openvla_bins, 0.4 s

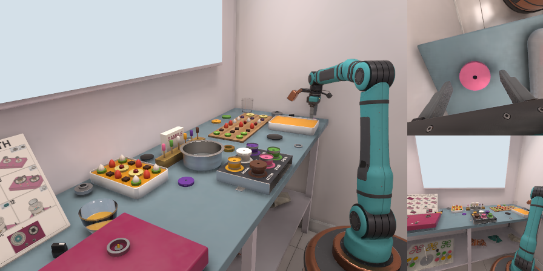R 674 -126 1760, 2 94 33, -53 29 -80, 84. Base. Camera 524, -2 -94 -33

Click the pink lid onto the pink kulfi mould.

128 129 128 128 128 128 195 128 128 128
